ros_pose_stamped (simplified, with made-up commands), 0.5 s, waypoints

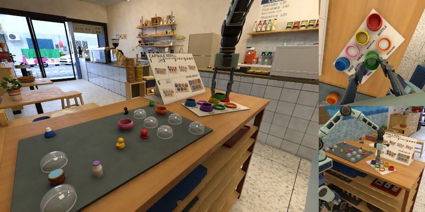R 443 -379 88, 1 0 -100, -85 -53 -1, 51. Base. Camera 135 304 272, 69 -63 -35, -67 -74 1
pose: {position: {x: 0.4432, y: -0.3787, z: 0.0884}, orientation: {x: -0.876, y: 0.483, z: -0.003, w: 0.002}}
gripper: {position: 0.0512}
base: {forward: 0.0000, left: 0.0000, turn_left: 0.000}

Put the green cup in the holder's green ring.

pose: {position: {x: 0.4422, y: -0.3806, z: 0.0868}, orientation: {x: -0.876, y: 0.482, z: -0.004, w: -0.002}}
gripper: {position: 0.0499}
base: {forward: -0.0001, left: 0.0000, turn_left: 0.000}
